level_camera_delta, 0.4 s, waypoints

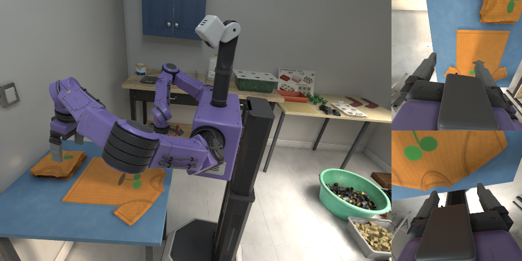R -112 597 824, 0 100 0, 0 0 100, 94. L -392 436 587, -20 98 3, 17 0 99, 94. Base. Camera 1507, 4 49 87, 100 -9 0

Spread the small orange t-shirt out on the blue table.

R500500500500500500500 L431539653496516480500 B500500500
